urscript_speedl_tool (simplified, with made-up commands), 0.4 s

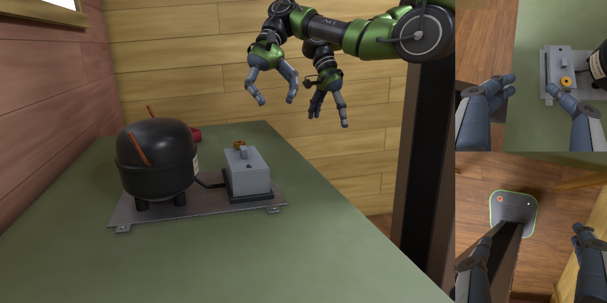R 295 244 963, 0 100 0, -37 0 93, 126, tips 0 -75 146, 12 74 147, -12 74 147. L 102 128 741, 10 77 -62, -100 6 -7, 49, tips 0 34 145, 12 -33 147, -12 -33 147. Base. Camera 1154, -2 32 95, 100 8 0

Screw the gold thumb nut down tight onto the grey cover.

right: speedl(in_tool([0.000, 0.000, 0.000, 0.00, 0.00, 0.00]), a=5)
right: rq_move(0)
right: set_thumb([0.000, 0.000, 0.000])
right: set_index([0.000, 0.000, 0.000])
right: set_middle([0.000, 0.000, 0.000])
left: speedl(in_tool([-0.002, -0.036, -0.020, -0.02, 0.18, -0.09]), a=5)
left: rq_move(154)
left: set_thumb([0.000, 0.000, 0.000])
left: set_index([0.000, 0.000, 0.000])
left: set_middle([0.000, 0.000, 0.000])
set_base([0.000, 0.000, 0.000])
